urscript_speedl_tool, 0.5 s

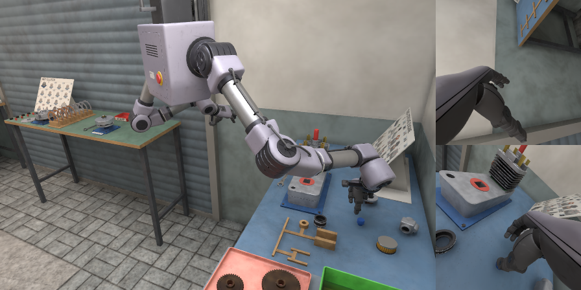R 449 634 816, 1 100 3, 24 -3 97, 46, tips 15 16 124, 23 75 126, 5 78 126, -11 40 66, -27 38 59. L 2 537 1465, -11 74 67, -96 9 -25, 96, tips 15 12 123, 26 -105 124, 5 -106 125, -16 -106 122, -40 -102 103. Base. Camera 707, -2 42 91, 100 6 0

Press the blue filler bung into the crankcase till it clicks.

speedl(in_tool([-0.039, -0.028, 0.039, -0.01, 0.01, -0.12]), a=5) # right
rq_move(149) # right
set_thumb([-0.002, 0.004, 0.000]) # right
set_index([-0.001, -0.002, 0.000]) # right
set_middle([0.000, -0.003, 0.000]) # right
set_ring([0.000, 0.000, 0.000]) # right
set_little([0.000, 0.000, 0.000]) # right
speedl(in_tool([0.000, 0.000, 0.000, 0.00, 0.00, 0.00]), a=5) # left
rq_move(0) # left
set_thumb([0.000, 0.000, 0.000]) # left
set_index([0.000, 0.000, 0.000]) # left
set_middle([0.000, 0.000, 0.000]) # left
set_ring([0.000, 0.000, 0.000]) # left
set_little([0.000, 0.000, 0.000]) # left
set_base([0.000, 0.000, 0.000])
